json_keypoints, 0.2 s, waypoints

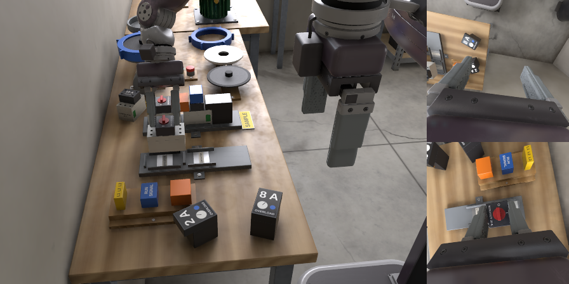R 579 -128 114, 0 58 -81, 100 0 0, 39. L 364 198 314, 0 0 -100, 0 100 0, 94. Base. Camera 522 557 590, -5 -78 -62, -100 8 -3
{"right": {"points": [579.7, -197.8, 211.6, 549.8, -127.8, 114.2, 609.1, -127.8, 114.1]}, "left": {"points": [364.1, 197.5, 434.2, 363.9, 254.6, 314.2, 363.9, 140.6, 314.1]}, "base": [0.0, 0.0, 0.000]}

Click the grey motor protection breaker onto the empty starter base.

{"right": {"points": [579.8, -197.7, 211.4, 569.7, -127.6, 113.9, 590.1, -127.7, 113.9]}, "left": {"points": [363.6, 197.6, 434.2, 363.5, 254.6, 314.3, 363.5, 140.6, 314.2]}, "base": [0.0, 0.2, 0.000]}
